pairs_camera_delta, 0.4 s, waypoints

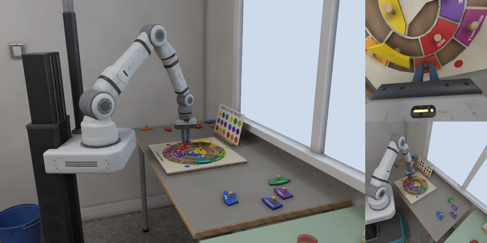R 16 102 1688, 1 97 26, -99 5 -15, 13. Base. Camera 575, -2 -96 -26

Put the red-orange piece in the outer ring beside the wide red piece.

position x=+0 y=+4 z=+1 grip=-13
